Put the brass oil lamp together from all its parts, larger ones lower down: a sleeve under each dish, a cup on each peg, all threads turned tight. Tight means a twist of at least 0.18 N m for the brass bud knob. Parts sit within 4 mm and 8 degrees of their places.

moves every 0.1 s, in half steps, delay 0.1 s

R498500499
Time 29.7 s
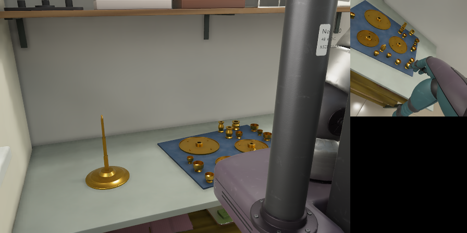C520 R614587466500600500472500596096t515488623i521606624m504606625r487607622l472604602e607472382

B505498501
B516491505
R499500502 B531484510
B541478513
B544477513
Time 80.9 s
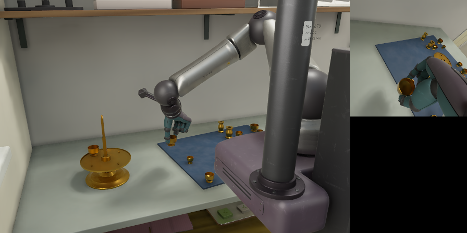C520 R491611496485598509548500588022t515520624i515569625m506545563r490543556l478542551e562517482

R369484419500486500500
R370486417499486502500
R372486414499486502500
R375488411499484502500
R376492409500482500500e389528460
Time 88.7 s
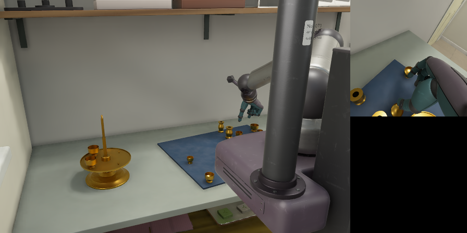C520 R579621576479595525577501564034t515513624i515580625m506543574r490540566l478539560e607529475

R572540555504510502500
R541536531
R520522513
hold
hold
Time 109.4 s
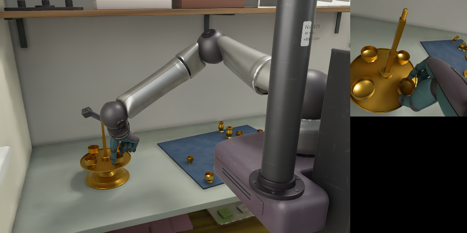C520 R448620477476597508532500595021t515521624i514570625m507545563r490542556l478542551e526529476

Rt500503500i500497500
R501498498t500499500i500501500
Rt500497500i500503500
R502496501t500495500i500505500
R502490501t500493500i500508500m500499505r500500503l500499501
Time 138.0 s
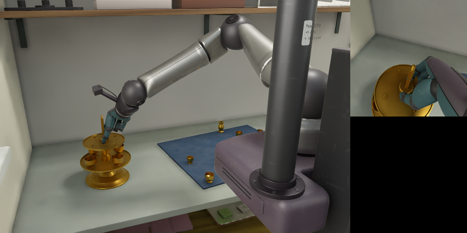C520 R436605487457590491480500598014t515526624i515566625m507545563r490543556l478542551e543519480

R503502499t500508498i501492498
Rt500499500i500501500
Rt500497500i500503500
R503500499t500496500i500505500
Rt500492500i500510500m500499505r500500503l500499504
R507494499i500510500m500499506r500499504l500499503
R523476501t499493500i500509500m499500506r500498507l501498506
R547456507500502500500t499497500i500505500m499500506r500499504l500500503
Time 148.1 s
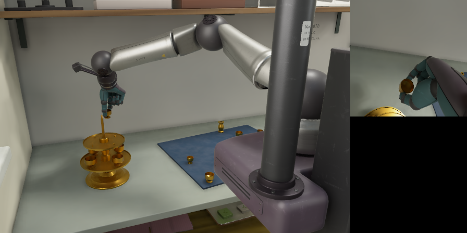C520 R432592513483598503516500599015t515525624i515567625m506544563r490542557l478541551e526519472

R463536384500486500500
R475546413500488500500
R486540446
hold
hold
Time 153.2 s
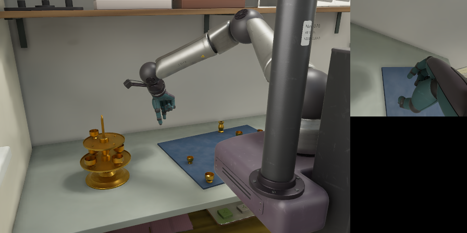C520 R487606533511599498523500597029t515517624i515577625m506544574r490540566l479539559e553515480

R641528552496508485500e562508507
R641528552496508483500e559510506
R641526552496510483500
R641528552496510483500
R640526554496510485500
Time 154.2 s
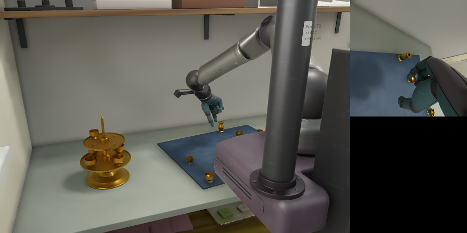C520 R538617553529595489534500594029t515517624i515577625m506544574r490540566l479539559e574520482

R634534552496510485500e534550508
R614542543497508488500
R585550530498506490500
R552542516
R525526507
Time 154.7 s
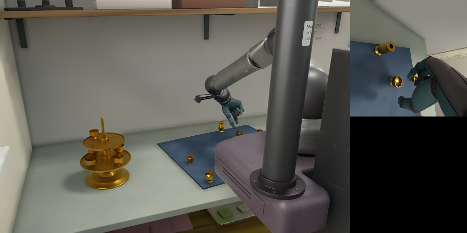C520 R565624563538591483540500592029t515517624i515577625m506544574r490540566l479539559e580528484

hold
hold
hold
hold
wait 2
R497498497
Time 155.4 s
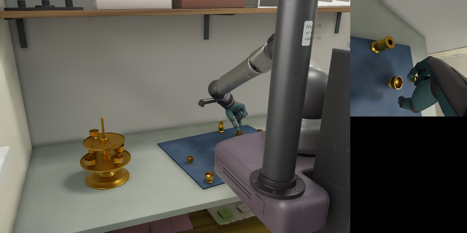C520 R568628565539591483540500591029t515517624i515577625m506544574r490540566l479539559e581531484

hold
hold
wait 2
R504518506
R509538515t500505500i500495500
R510552517
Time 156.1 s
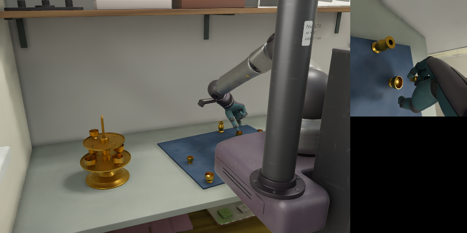C520 R568628565539591483540499591029t515517624i515577625m506544574r490540566l479539559e580531484

R507550514t500505500i500495500
R504536506t500504500i500495500
Rt500504500i500495500
Rt500504500i500495500
Rt500504500i500495500
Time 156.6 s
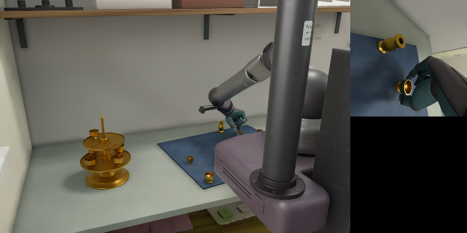C520 R569636567539591483540500591020t515522624i515570625m506544574r490540566l479539559e578539486

Rt500502499i500497499
R501500498t501506498i501493498m500500499r500500499l500500499
Rt502511497i502489497m500500497r500500497l500500497
Rt501511498
Rt501511498m500500497r500500497
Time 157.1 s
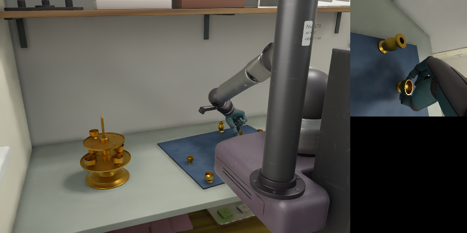C520 R569637567539591483540500591017t515524624i515567625m506544573r490540565l479539559e578539486

Rm500500497r500500497l501500498
Rm500500497l501501498
Rm500500497r500500497l500501498
R501494498m500500497r499500497l500500498
R498468495
R493438491500498500500m500500497r500501498l500501498
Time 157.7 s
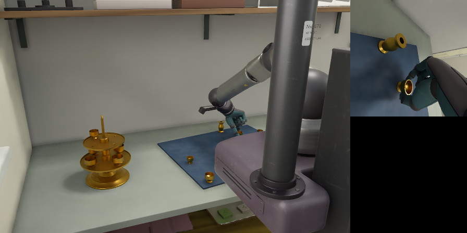C520 R569637567539591483540500591016t515525624i516567625m507544567r490540559l479540554e578539486

R473416473500494500500
R447414451498486499500
R421432426498480499500m500501498r499501499l500501499
R400450409500476500500
R389462399500474500500
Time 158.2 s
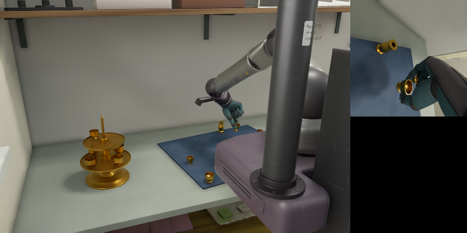C520 R564625563539591485537500593016t515525624i516567625m507544564r491541557l479541552e580526484

R384468395500474500500t502511498r500501499l500500499e476444485
R386470396498474499500
R386472396498474499500
R386472396500474500500
R384472395500472500500
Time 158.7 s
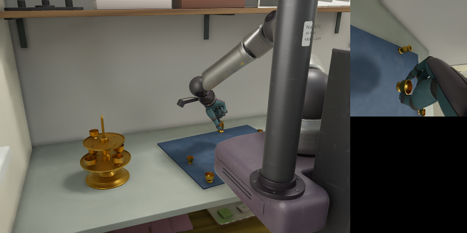C520 R541618543542591492519500598016t516525624i516567625m507545563r490542556l478542551e575515480

R385472393499472502500e454470491
R384472395497472501500e449476491
R387472394497474501500e447480492
R386472396500474500500e439482491
R387472394500474500500e435484489
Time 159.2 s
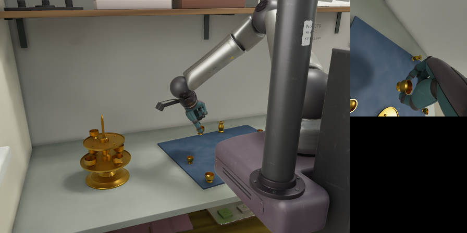C520 R519613523542591500500500600016t516525624i516567625m507545563r490542556l478542551e566508478

R385472393500472500500e431488488
R387472394500472500500
R386472396500472500500
R389472395500474500500
R386472396500474500500
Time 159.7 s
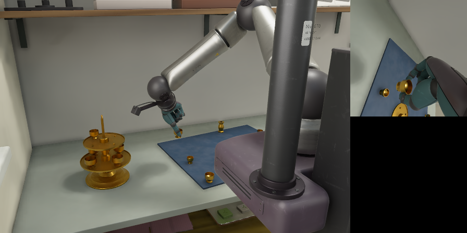C520 R496608504542590508482500598016t516525624i516567625m507545563r490542556l478542551e553505476

R387472394498474499500e419506480
R386472396497472501500
R388472397499472502500
R386472400499474502500
R380472409500472500500
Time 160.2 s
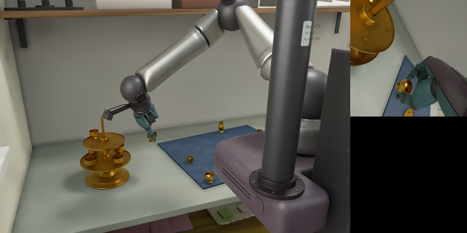C520 R474602485540591515465500594016t516525624i516567625m507545563r490542556l478542551e537505471

R371472420500472500500
R363472443500470500500e417526466
R359474467500468500500e424534469
R358478500499468502500
R366486522499470502500
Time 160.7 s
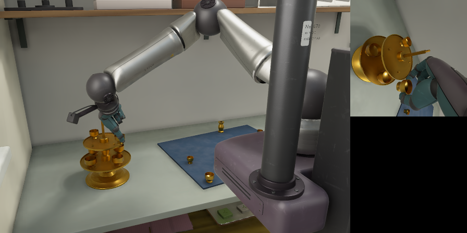C520 R449597471537590522448500585016t516525624i516567625m507545563r490542556l478542551e521508465

R390504533501476503500
R421522531501482503500
R456526520
hold
R496506505
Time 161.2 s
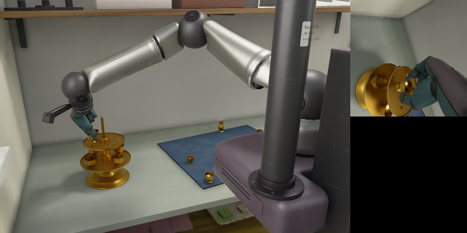C520 R428599475533591527436501576016t516525624i516567625m507545563r490542556l478542551e511516461

hold
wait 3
R504498500
R506498501
hold
hold
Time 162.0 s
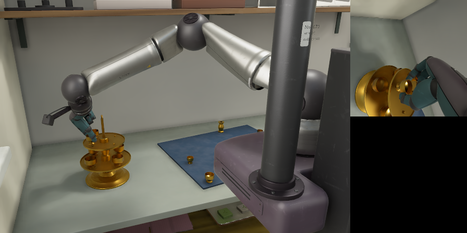C520 R427600476532591527435500576016t516525624i516567625m507545563r490542556l478542551e511517462

hold
hold
R503506499
R504514500
R504518500
R504518500
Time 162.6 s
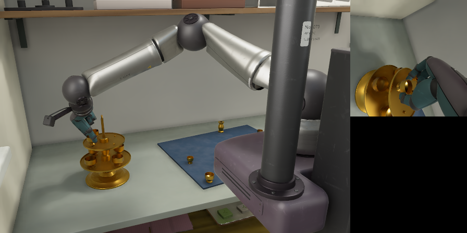C520 R427601476532591527435500576016t516525624i516567625m507545563r490542556l478542551e511517462

R503512499
hold
hold
hold
Rt500505499i500495499
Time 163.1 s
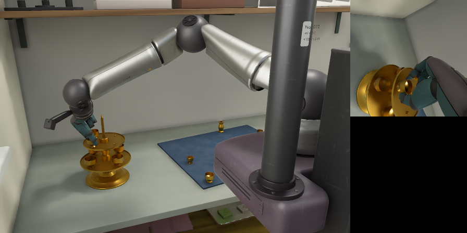C520 R428603477532591527435500576016t516525624i516567625m507545563r490542556l478542551e511519462

R503498499t500499500i500499500
Rt500498500i500502500
R504496500t500496500i500504500
Rt500494500i500507500m500499503r500499502l500499501
R503490499m500499507r500497503l501497503
R503468497t500497500i500504500m500498507r500498506l500499504
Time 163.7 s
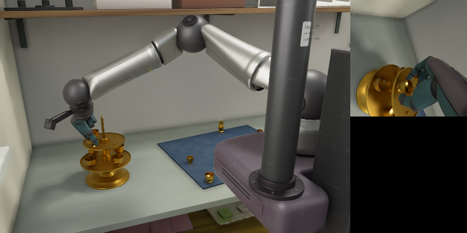C520 R428603477532591527435500576023t515521624i515571625m507545563r490542556l478542551e511519462

R506448496m500499507l501499503
R522446490m500500505r500500503l501499506
R542458483t500499500i500502500r500500502
R576482481499506502500r500500502e548466521
R607502483496514505500t500499500m500500501r500500502
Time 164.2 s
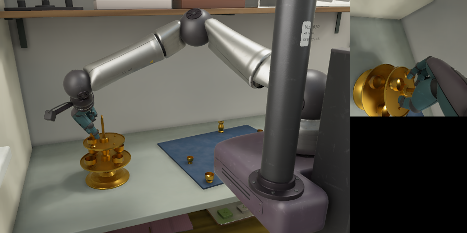C520 R430596476532591527435500576027t515517624i515576625m507543573r490540563l479539558e514514462

R633514499492524508500r500500502
R647518514491530511500r500500502
R651520529490534513500
R651520539492536514500e608474538
R649522547492536514500e614478534
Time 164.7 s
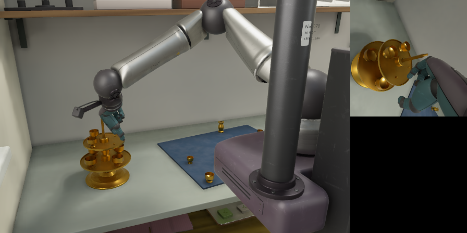C520 R453598476530593520446500584029t515517624i515577625m507543574r490540566l479539559e529506468

R650520552491538516500e618482529
R649520554493540517500e619482521
R649520554495540517500e622482516
R649520554495540517500e620484509
R649520554495540517500e624486501
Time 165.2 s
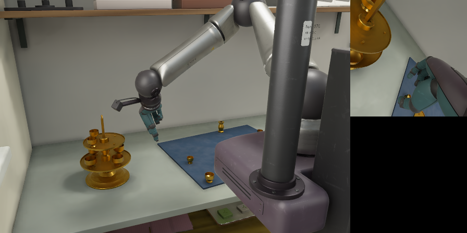C520 R478602484524597509466500594029t515517624i515577625m507543574r490540566l479539559e552502474

R649520554497540518500e624488495
R650520552497540518500e623490488
R650520552498540519500e624492482
R650520552501540518500e621496476
R649522554501540518500e618500470
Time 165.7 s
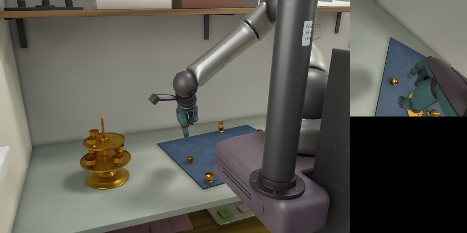C520 R508607496512599501495500600029t515517624i515577625m507543574r490540566l479539559e576500473

R650522552503540519500e615502465
R650522552503540519500e611506461
R648520551503540519500e608506457
R648520551505540518500e603510453
R648522551505540518500e598514451
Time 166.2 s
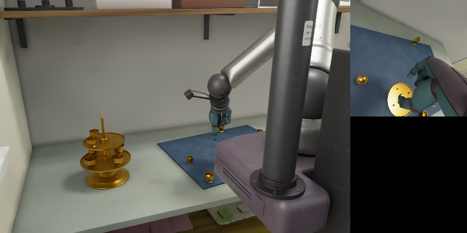C520 R536611506499600500521500598029t515517624i515577625m507543574r490540566l479539559e598500466

R649522549507540518500e594520449
R649522549508540517500e587522451
R647520548510540517500e582524451
R647522548511540516500e575528452
R647522548511540516500e570532454
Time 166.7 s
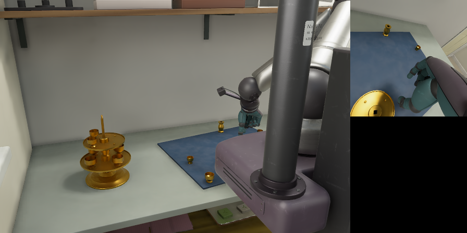C520 R564615517488599506546500589029t515517624i515577625m507543574r490540566l479539559e616503457

R647522548511540514500e565536456
R647522548511540514500e560538458
R645522548513540515500e556542461
R641524546514538513500e549546467
R632530542513536510500e543550475
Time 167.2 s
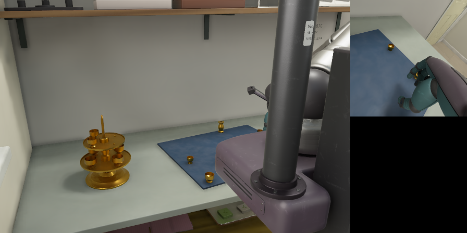C520 R592620527481597517568500573029t515517624i515577625m507543574r490540566l479539559e628510449

R604538532512528507500
R571542522508520506500
R537534510
hold
hold
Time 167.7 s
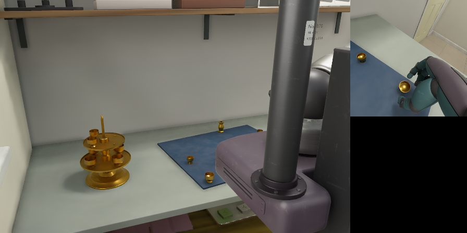C520 R611627534479594527580500560029t515517624i515577625m507543574r490540566l479539559e635519446

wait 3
R498498499
R500500500
R506512502
R510526507
R512534507
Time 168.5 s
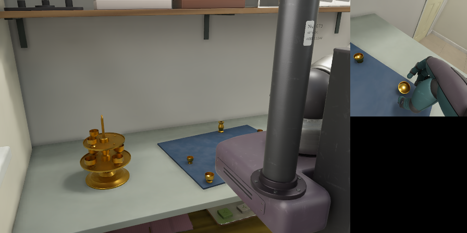C520 R612628534480594527580500560029t515517624i515577625m507543574r490540566l479539559e635521446

R510536507t500505500i500496500
R507534503e506536507
R504532500i500496500e507534505
R501522498t500504500i500496500
R501512498t500503500i500496500
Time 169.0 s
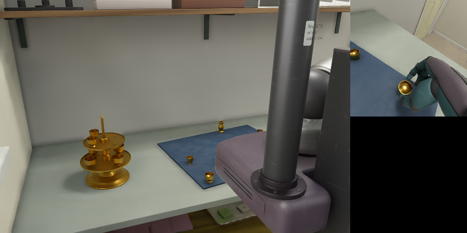C520 R613635536479594527580500560022t515521624i515573625m507543574r490540566l479539559e636527448

Rt500504500i500496500
Rt500504500i500496500
Rt500504500i500496500
Rt500502500i500498500
Rt500506499i501494499m500500498r500501498l500501499
Rt500510497i501489497m500500497r500500497l501500497
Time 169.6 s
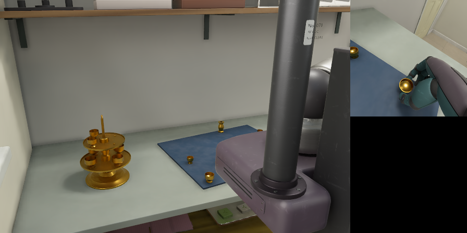C520 R614637536480594527580500560017t515524625i515569626m507543574r490540566l479539559e636528448

Rm500500497
Rt501512497i501488497m500500497r500500497l501500497
Rm500500497r500500497l500500497
Rm500500497
Rm500500497r500500497l500500498
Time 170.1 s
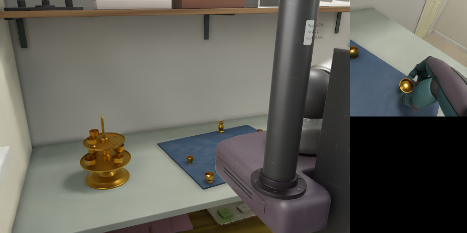C520 R614637536480594527580500560015t515525624i515568625m507544570r490540561l479539555e636528448

Rm500500497l500501498
R497498497
R495498496m500500497r500501498l500501498
hold
hold
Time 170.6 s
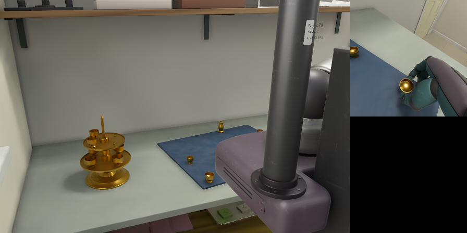C520 R614637536480594527580500560015t515525624i515568625m507544565r490540558l479540553e636528448

Rm500501498r499501499l500501499
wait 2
R496466498r500502499l500501500
R491438496
R465416491500496500500e486430487
R434416482500490500500e482432490
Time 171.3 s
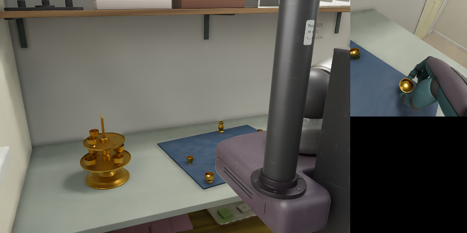C520 R613634536480594528580500560016t515525624i515568625m507545562r490543556l478542551e636525447

R399430476500482500500e479446498
R376448470500478500500e476460511
R362462466500474500500e474476519
R354470465500474500500
R354472465500474500500
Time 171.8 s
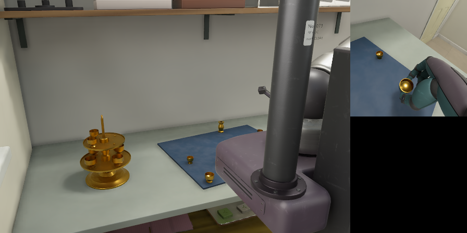C520 R595621532477594525574500568016t515525624i515568625m507545562r490543556l478542551e632515448

R352474464500474500500e461486540
R354472465500474500500e458490541
R354474465500474500500e454494545
R354474465500474500500e449492548
R354474465500472500500e444492550
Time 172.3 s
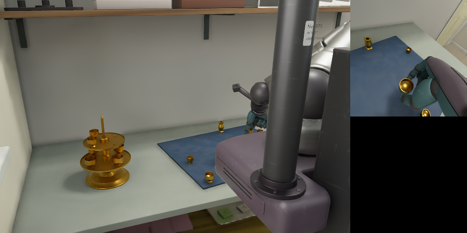C520 R567616525473594521561500579016t515525624i515568625m507545562r490543556l478542551e624513455

R354472465500472500500e439494550
R355472463499474502500e435494550
R355472463499474502500e428496551
R355474463499474502500e421498551
R354474465500474500500e419500550
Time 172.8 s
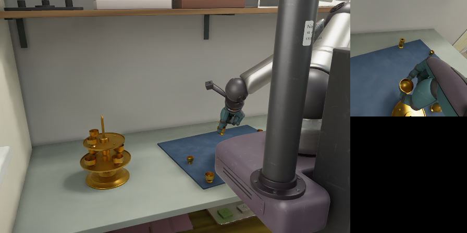C520 R539611519470594516546500589016t515525624i515568625m507545562r490543556l478542551e613512465

R354474465500474500500e414502548
R354472465500474500500e411502544
R354472465500472500500e408502541
R354472465502474501500e405504537
R354472465502474501500e402506534
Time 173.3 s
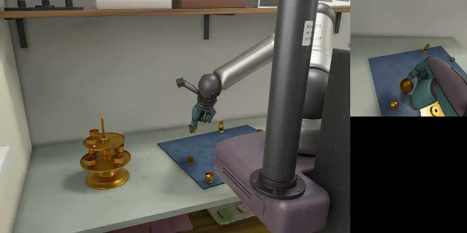C520 R514607513468594511532500595016t515525624i515568625m507545562r490543556l478542551e596512474

R354474465499474502500e400508529
R354472465499474502500e400508524
R356472466499474502500e400508520
R356472466500474500500e397512516
R356472466500474500500e397514512
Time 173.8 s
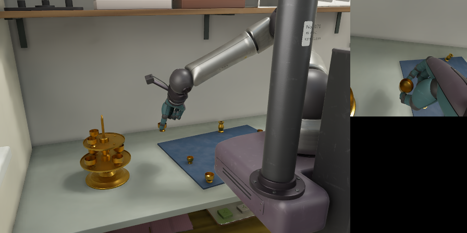C520 R483601506466594504513500599016t515525624i515568625m507545562r490543556l478542551e577513479

R356474466502474501500e396514507
R356476466502474501500e398516504
R362480466502474501500e400522500
R386498472500478500500
R416516477499484502500
